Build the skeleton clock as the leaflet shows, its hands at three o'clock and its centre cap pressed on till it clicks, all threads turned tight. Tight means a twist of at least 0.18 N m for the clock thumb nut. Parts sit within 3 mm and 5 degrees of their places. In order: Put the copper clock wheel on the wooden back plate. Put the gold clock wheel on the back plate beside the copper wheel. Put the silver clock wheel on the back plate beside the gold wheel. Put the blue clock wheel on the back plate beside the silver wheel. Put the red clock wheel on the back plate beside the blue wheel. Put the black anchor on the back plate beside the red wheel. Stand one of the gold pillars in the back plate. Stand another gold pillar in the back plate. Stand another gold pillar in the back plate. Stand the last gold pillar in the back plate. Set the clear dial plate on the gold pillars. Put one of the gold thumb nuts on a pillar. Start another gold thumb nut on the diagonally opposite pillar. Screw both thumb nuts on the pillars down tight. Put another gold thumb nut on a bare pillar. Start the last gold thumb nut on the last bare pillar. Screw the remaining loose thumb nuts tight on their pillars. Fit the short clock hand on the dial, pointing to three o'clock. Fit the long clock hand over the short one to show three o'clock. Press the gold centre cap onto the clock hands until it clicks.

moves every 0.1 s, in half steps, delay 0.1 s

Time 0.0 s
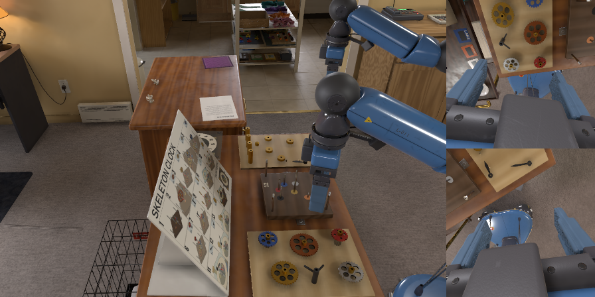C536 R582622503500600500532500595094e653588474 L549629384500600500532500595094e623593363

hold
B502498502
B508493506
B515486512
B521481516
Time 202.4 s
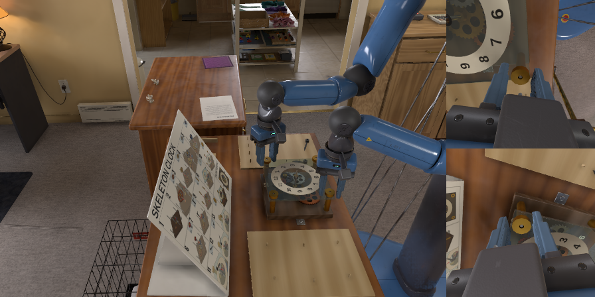C536 R530668463500600500583500555035e602616497 L570668425500600500599500485035e646623403

R500498500500388500500 L500500500500388500500
R500498500500388500500 L500500500500388500500
R500500500500390500500 L502500500500390500500
R500500500500390500500 L502500500500390500500
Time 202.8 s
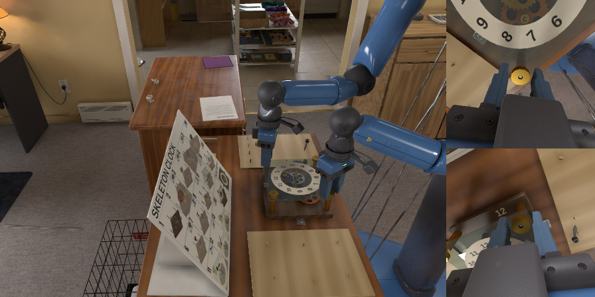C536 R530668463500600500513500599035e602616497 L570668425500600500576500565035e646623403

R500500500500388500500 L500500500500388500500
R500500500500388500500 L500500500500388500500
R500500500500390500500 L500500500500390500500
R500498500500390500500 L500498500502390500500
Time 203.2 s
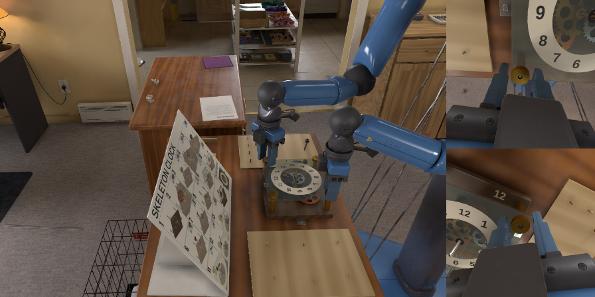C536 R530668463500600500433500574035e602616497 L570668425500600500500500600035e646623403

R500498500500388500500 L500498500502390500500
R500500500500388500500 L500500500500388500500
R502500500500390500500 L500500500500388500500
R502500500500390500500 L500500500500390500500
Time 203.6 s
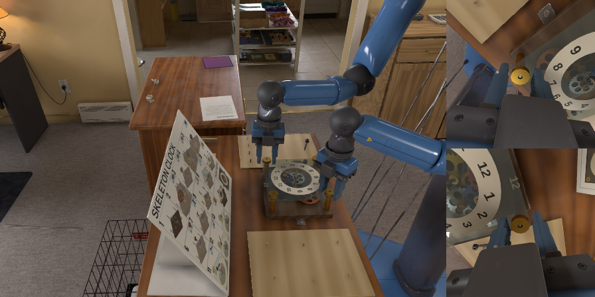C536 R530668463500600500400500498035e602616497 L570668425500600500425500566035e646623403

R500500500500400500465 L500500500500400500465
R500500500500440500500 L500500500500442500500
L500498500500482500500
hold
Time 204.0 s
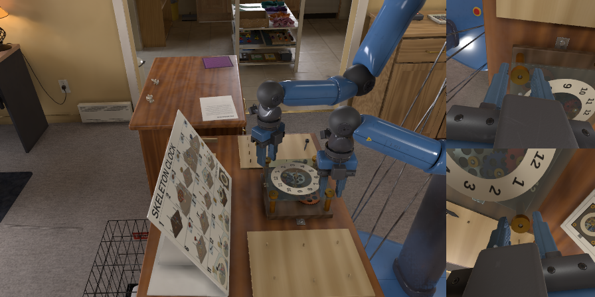C536 R530668463500600500423500436030e602616497 L570668425500600500400500504030e646623403

hold
hold
R500498500500510500500 L500498500500510500500
R500498500500552500500 L500498500500544500500
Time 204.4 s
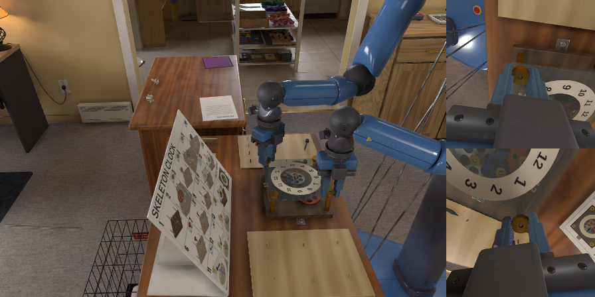C536 R530668463500600500423500436024e602616497 L570668425500600500400500504024e646623403

R500498500500592500500 L500498500500578500500
R500498500500608500500 L500498500500594500500
R500498500500610500500 L500498500500596500500
R500498500500608500500 L500498500500594500500
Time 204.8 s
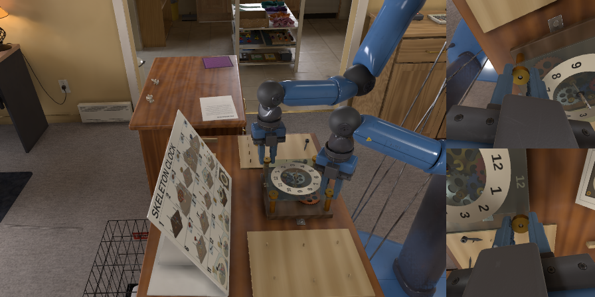C536 R530668463500600500400500499024e602616497 L570668425500600500419500559024e646623403

R500498500500610500500 L500498500500594500500
R498498500502610500500 L500498500500596500500
R498498500502610500500 L500498500500596500500
R498498500500610500500 L500498500500596500500
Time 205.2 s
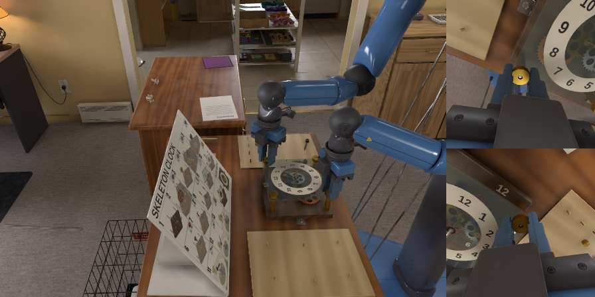C536 R530668463500600500433500574024e602616497 L570668425500600500480500598024e646623403

R498498500500610500500 L500498500500596500500
R498498500500610500500 L500498500500594500500
R498498500500610500500 L500498500500594500500
R498498502500610500500 L500498500500596500500
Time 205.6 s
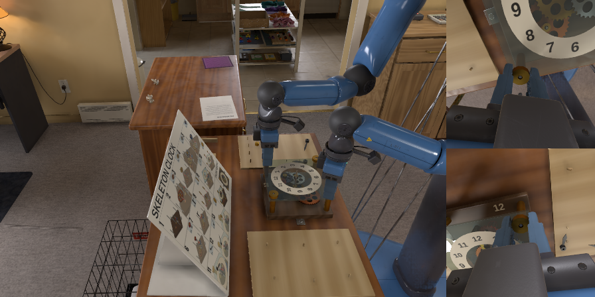C536 R530668463500600500511500599024e602616497 L570668425500600500551500586024e646623403

R498498502502610500500 L500498500500596500500
R498498502502610500500 L500498500500596500500
R498498502500610500500 L500498500500594500500
R498498502500610500500 L500498500500594500500
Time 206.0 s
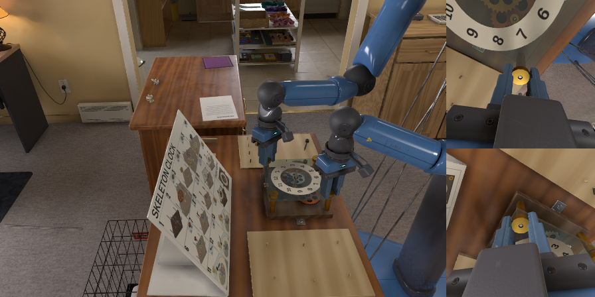C536 R530668463500600500582500557024e602616497 L570668425500600500596500529024e646623403

R498498502502610500500 L500498500500596500500
R500498502502610500500 L500498500500596500500
R500498502500612500500 L500498500500598500500
R500498500500614500500 L500498502500600500500
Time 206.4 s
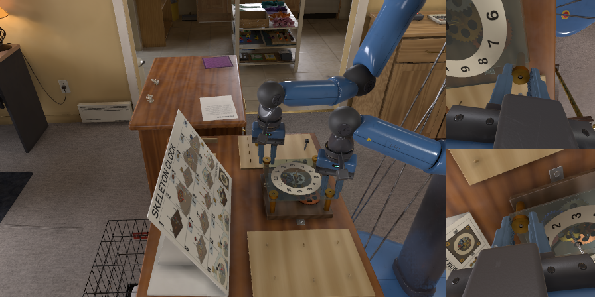C536 R530668463500600500598500478026e602616497 L570668425500600500592500460026e646623403

R500500500500602500500 L500500502500590500500
R498500500500560500500 L500500500500554502500
R500500502500520500500
R500500502500504500500 L500500500500502500500
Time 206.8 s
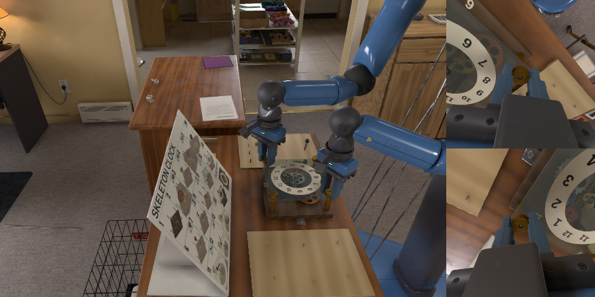C536 R530668463500600500569500428025e602616497 L570668425500600500559500420024e646623403

hold
R500500502500500500511 L500500500500500500511
hold
hold
R500500500
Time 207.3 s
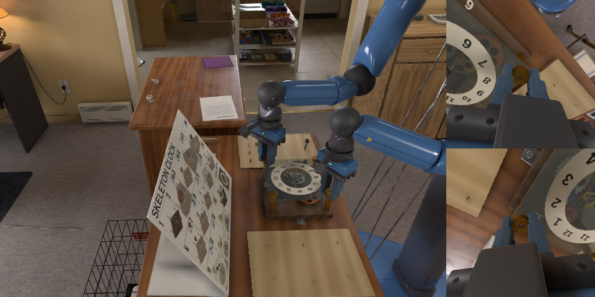C536 R530668463500600500568500427030e602616497 L570668425500600500559500419024e646623403

hold
hold
R500496500 L500496500
R500486500 L500488500
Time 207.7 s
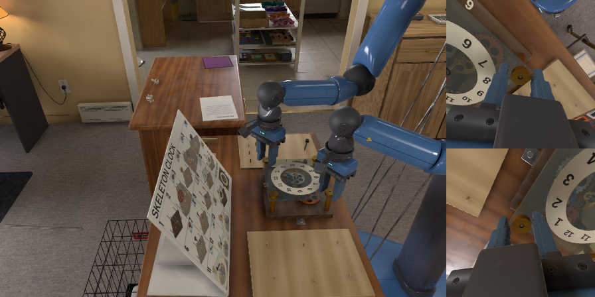C536 R530668463500600500568499427035e602616497 L570668425500600500559500419035e646623403

R502474500500494500500 L500480498500498500500
R508464505502474500500 L501476488500488500500
R513464509502452500500 L500478474500474500500
R519480512500428498500 L498490452500450498500
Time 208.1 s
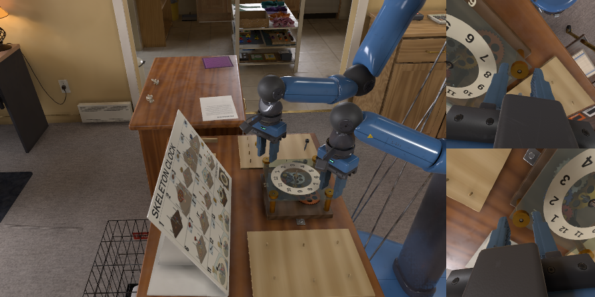C536 R531663464500600500575500433035e602616497 L570664424500600500562500422035e646623403

R523496514502410498500 L495502433500430500500
R525504514502400500500 L497508417500414500500
R525508516502394500500 L495510409500406500500
R525510516502392500500 L494510405498404500500
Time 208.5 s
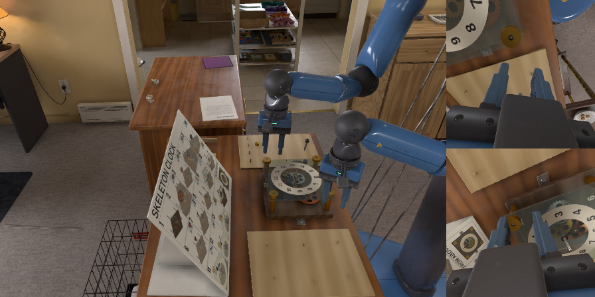C536 R536661466500600501600500493035e607618499 L570664410500600501593500462035e647623405

R527510516502394500497 L494510405498404500500
R527508516502392500500 L496512405498402500500
R525508516502392502500 L495510409498404500500
R525508516502392502500 L495508417498416500500
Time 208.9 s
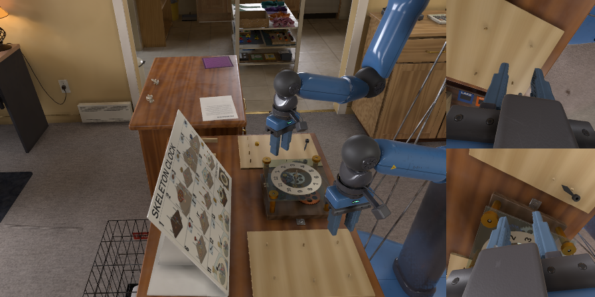C536 R541663470498600502573500569035e613620503 L568666389500600501594500535035e645623407

R527510514502392502500 L496506429498430500500
R527510514500392502500 L498506452498450500500
R527508514500392502500 L498504472500470500500
R527508514500392502500 L499500488
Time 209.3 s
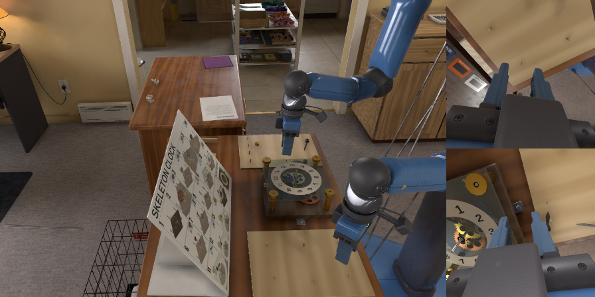C536 R547665473495600499498500600032e621622507 L568668374500600500562500578035e640624406

R527508514500394502500 L498498498498498500500
R527508514498394502500
R527510516498392502497 L500500500
R527508514498392502500
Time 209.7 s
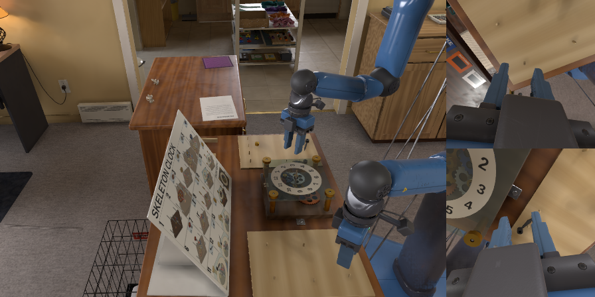C536 R553667477496600494425500566032e628623510 L567668372500600500557500582035e639624405

R529508514498392500500
R529508514498392500500
R529510516498392500500
R529516516498394500500
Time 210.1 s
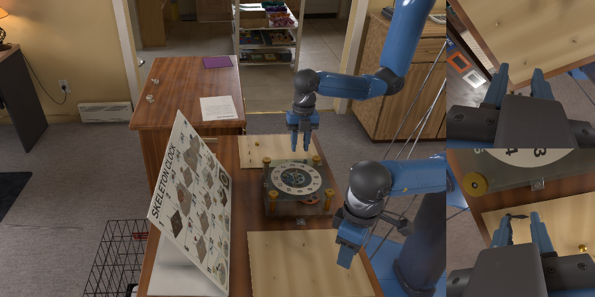C536 R560669480501600491401500489029e633623512 L567668372500600500558500582035e639624405

R529524516498400500500
R523536514500420500500
R515544509500442500500
R508540505500466498500
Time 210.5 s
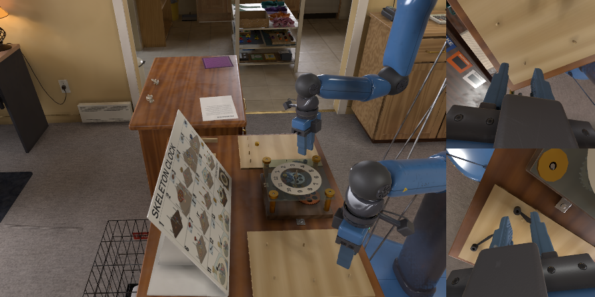C536 R565674483508599493434500425029e636624513 L567668372500600500558500582035e639624405

R504528502500488500500
R500514500
R500504500500500500500
hold
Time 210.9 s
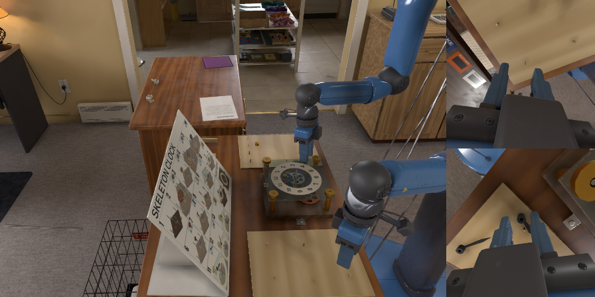C536 R567681484509599494446500416029e637624514 L567668372500600500558500582035e639624405

hold
R500498500
hold
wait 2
R502508500
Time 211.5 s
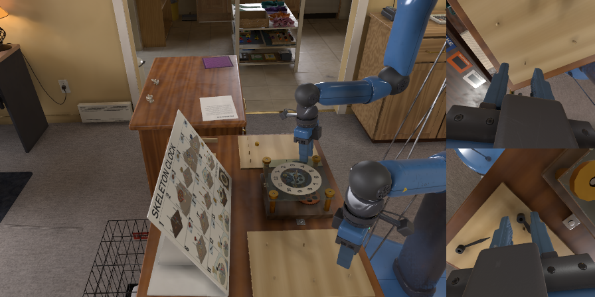C536 R567681484509599494446500416029e637624513 L567668372500600500558500582035e639624405

R502514498
R502516498
R500516500500498500500
R500510500
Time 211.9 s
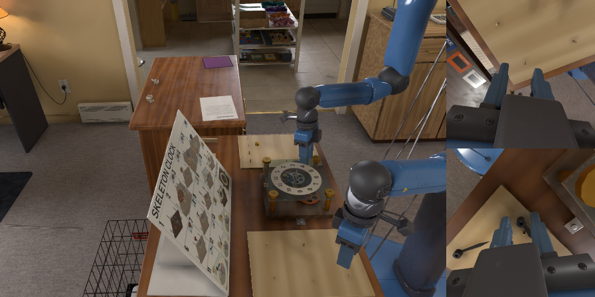C536 R567684484509599494446500416029e637624514 L567668372500600500558500582035e639624405

hold
hold
R502500500500500500471
hold
hold
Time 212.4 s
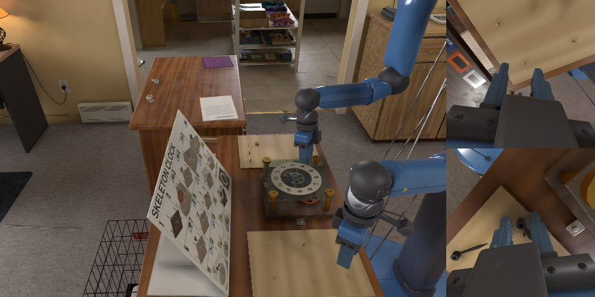C536 R567685484509599495447500415029e637624514 L567668372500600500558500582035e639624405

hold
hold
hold
hold
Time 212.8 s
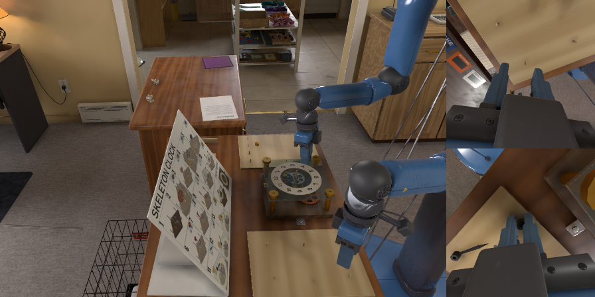C536 R567685484509599494447500415012e637624514 L567668372500600500558500582035e639624405

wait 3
R498480500
R498458496500504500500
R491430481500520500500
R483412461500538500500
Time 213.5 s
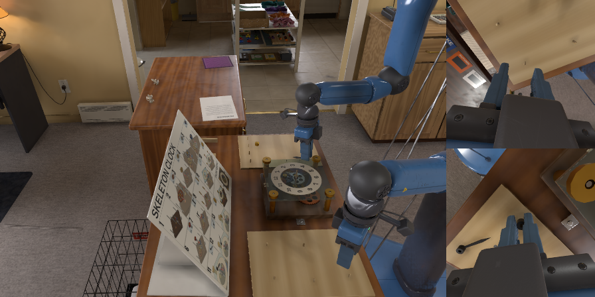C536 R567678483509599494444500417012e637624514 L567668372500600500558500582035e639624405

R473422434500562500500
R465442411500582500500
R460456400498590498500
R458464400498594500500
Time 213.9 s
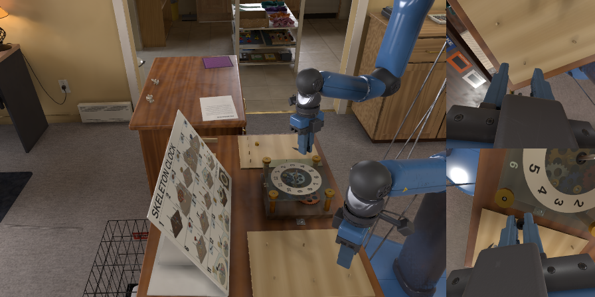C536 R560663467504600491410500456012e628623509 L568668372500600500558500582035e639624405

R459468404500592500500
R461470409498588500500
R470482429498570500500
R483502459500542500500
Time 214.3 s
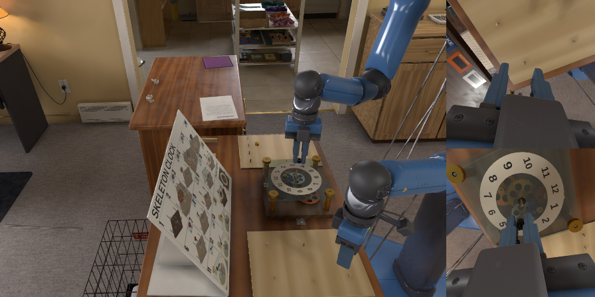C536 R551656446498599490402500522012e615620499 L567668372500600500558500582035e639624405

R493512481500520500500
R498508496
hold
hold
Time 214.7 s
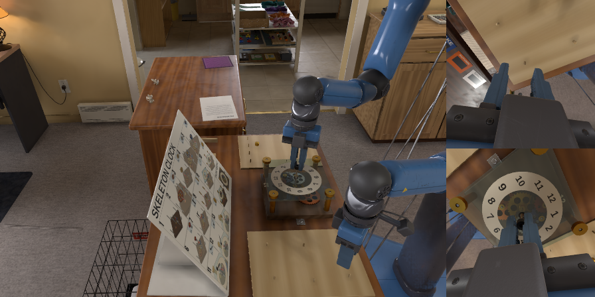C536 R550657442497599490407500536012e613619495 L567668372500600500558500582035e639624405

hold
hold
R500502502
R502506504
R504508506
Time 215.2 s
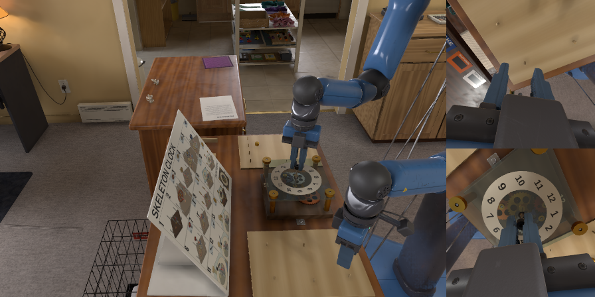C536 R550658442497599490407500535012e613619495 L567668372500600500558500582035e639624405

R504508506
R502508504
R500510502
R500512500
